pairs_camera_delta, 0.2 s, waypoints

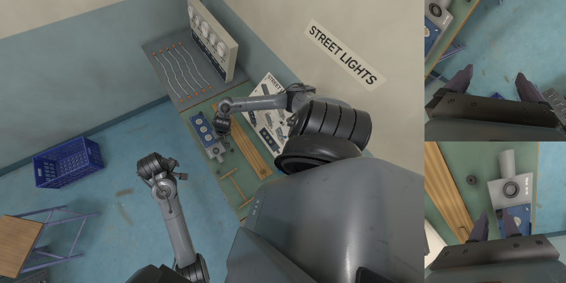R 47 -14 891, 0 34 94, -89 44 -16, 33. L -184 148 659, 0 35 94, -42 85 -31, 94. Base. Camera 1724, 0 -35 -94

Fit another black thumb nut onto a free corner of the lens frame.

R: position x=+23 y=+13 z=-2 rotation rx=-0.2 ry=-8.0 rz=-21.5 | L: position x=+0 y=+0 z=+0 | base forward=+0 left=+0 turn_left=+0.0
